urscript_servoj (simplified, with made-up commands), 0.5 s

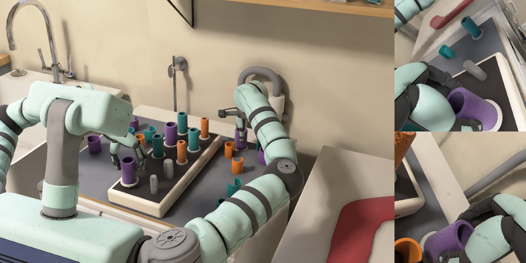R joints 106 56 -61 67 103 -81 40, 746 -185 909, 0 0 -100, 94 34 0, 31, tips 13 17 104, 18 61 105, 4 61 105. L joints 105 57 -43 127 124 -93 55, 419 18 959, 0 0 -100, -34 94 0, 31, tips 13 -17 104, 17 -61 106, 3 -60 105. Torso joints 83. Base. Camera -369 -474 1591, 81 31 -50, 36 -93 -1
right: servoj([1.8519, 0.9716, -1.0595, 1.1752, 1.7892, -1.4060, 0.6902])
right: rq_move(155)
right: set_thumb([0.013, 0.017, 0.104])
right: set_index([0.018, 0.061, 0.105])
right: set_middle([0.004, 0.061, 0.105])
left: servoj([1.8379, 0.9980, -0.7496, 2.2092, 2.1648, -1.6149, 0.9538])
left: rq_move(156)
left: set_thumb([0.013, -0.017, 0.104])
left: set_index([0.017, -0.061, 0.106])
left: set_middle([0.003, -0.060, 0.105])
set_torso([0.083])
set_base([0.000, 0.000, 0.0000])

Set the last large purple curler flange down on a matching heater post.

right: servoj([1.9762, 0.9872, -1.0419, 1.1763, 1.8940, -1.5683, 0.7682])
right: rq_move(206)
right: set_thumb([0.015, 0.033, 0.101])
right: set_index([0.017, 0.050, 0.103])
right: set_middle([0.003, 0.055, 0.104])
left: servoj([1.8167, 0.9952, -0.7571, 2.2234, 2.1363, -1.6038, 0.9517])
left: rq_move(153)
left: set_thumb([0.014, -0.016, 0.104])
left: set_index([0.018, -0.062, 0.106])
left: set_middle([0.003, -0.061, 0.105])
set_base([0.000, 0.000, 0.0003])
